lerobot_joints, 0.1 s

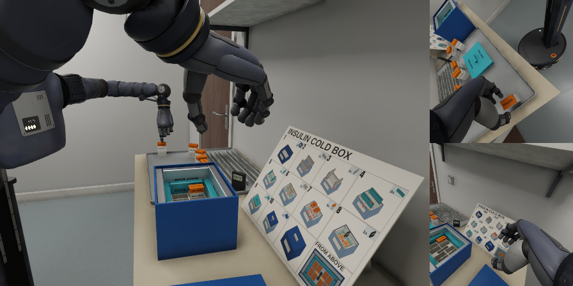R joints 93 35 -43 34 99 -90 -29, 685 -309 370, -5 47 -88, 78 57 26, 44, tips 15 17 124, 21 76 125, 4 76 125, -13 76 121, -27 79 109. L joints 101 107 -103 103 103 -84 -75, 302 548 105, -11 32 -94, -31 89 34, 22, tips 15 -21 124, 15 -73 126, 7 -43 74, -10 -40 66, -22 -39 59. Torso joints 711. Base. Camera 723 -670 435, -12 95 -27, 99 13 2
{"right_j1.pos": 93.0, "right_j2.pos": 34.9, "right_j3.pos": -42.6, "right_j4.pos": 33.9, "right_j5.pos": 98.9, "right_j6.pos": -89.5, "right_j7.pos": -28.7, "right_grip.pos": 46, "right_thumb_x.pos": 14.7, "right_thumb_y.pos": 17.2, "right_thumb_z.pos": 124.2, "right_index_x.pos": 21.2, "right_index_y.pos": 75.7, "right_index_z.pos": 124.8, "right_middle_x.pos": 3.9, "right_middle_y.pos": 76.2, "right_middle_z.pos": 124.9, "right_ring_x.pos": -12.5, "right_ring_y.pos": 76.4, "right_ring_z.pos": 121.3, "right_little_x.pos": -27.4, "right_little_y.pos": 78.7, "right_little_z.pos": 109.2, "left_j1.pos": 101.0, "left_j2.pos": 106.6, "left_j3.pos": -102.7, "left_j4.pos": 103.2, "left_j5.pos": 102.8, "left_j6.pos": -84.0, "left_j7.pos": -74.9, "left_grip.pos": 23, "left_thumb_x.pos": 15.5, "left_thumb_y.pos": -21.4, "left_thumb_z.pos": 123.8, "left_index_x.pos": 15.2, "left_index_y.pos": -73.3, "left_index_z.pos": 125.7, "left_middle_x.pos": 6.5, "left_middle_y.pos": -43.1, "left_middle_z.pos": 73.7, "left_ring_x.pos": -10.0, "left_ring_y.pos": -40.4, "left_ring_z.pos": 65.8, "left_little_x.pos": -21.6, "left_little_y.pos": -39.0, "left_little_z.pos": 59.0, "t1.pos": 710.5, "forward.pos": 0.0, "left.pos": 0.0, "turn_left.pos": 0.0}

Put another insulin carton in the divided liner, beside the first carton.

{"right_j1.pos": 93.0, "right_j2.pos": 34.9, "right_j3.pos": -42.6, "right_j4.pos": 33.8, "right_j5.pos": 98.9, "right_j6.pos": -89.5, "right_j7.pos": -28.7, "right_grip.pos": 45, "right_thumb_x.pos": 14.7, "right_thumb_y.pos": 17.6, "right_thumb_z.pos": 123.6, "right_index_x.pos": 21.2, "right_index_y.pos": 75.7, "right_index_z.pos": 124.8, "right_middle_x.pos": 4.0, "right_middle_y.pos": 75.6, "right_middle_z.pos": 124.9, "right_ring_x.pos": -12.5, "right_ring_y.pos": 76.7, "right_ring_z.pos": 121.2, "right_little_x.pos": -27.3, "right_little_y.pos": 79.0, "right_little_z.pos": 109.2, "left_j1.pos": 100.7, "left_j2.pos": 106.6, "left_j3.pos": -103.2, "left_j4.pos": 103.3, "left_j5.pos": 102.7, "left_j6.pos": -83.1, "left_j7.pos": -74.9, "left_grip.pos": 23, "left_thumb_x.pos": 15.6, "left_thumb_y.pos": -21.3, "left_thumb_z.pos": 123.8, "left_index_x.pos": 15.1, "left_index_y.pos": -73.2, "left_index_z.pos": 125.7, "left_middle_x.pos": 6.5, "left_middle_y.pos": -43.1, "left_middle_z.pos": 73.9, "left_ring_x.pos": -10.0, "left_ring_y.pos": -40.4, "left_ring_z.pos": 65.3, "left_little_x.pos": -21.3, "left_little_y.pos": -38.9, "left_little_z.pos": 58.6, "t1.pos": 710.5, "forward.pos": -0.1, "left.pos": 0.0, "turn_left.pos": 0.0}
